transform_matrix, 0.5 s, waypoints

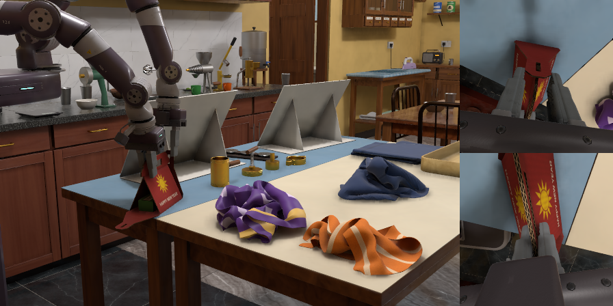R 424 229 903, -6 21 -98, 96 28 0, 10. L 391 341 934, 4 -13 -99, 96 28 0, 31. Base. Camera 1382 -800 1256, -55 81 -21, 83 56 -1
right matrix: -0.273 0.960 -0.063 0.424 0.937 0.280 0.210 0.229 0.219 -0.002 -0.976 0.903; gripper: 0.010
left matrix: -0.278 0.960 0.040 0.391 0.950 0.281 -0.133 0.341 -0.139 0.001 -0.990 0.934; gripper: 0.031
base: 0.000 0.000 0.000

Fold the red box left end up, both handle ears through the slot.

right matrix: -0.274 0.960 -0.063 0.424 0.936 0.281 0.211 0.229 0.220 -0.002 -0.976 0.902; gripper: 0.009
left matrix: -0.277 0.960 0.042 0.397 0.950 0.280 -0.137 0.323 -0.143 0.002 -0.990 0.936; gripper: 0.030
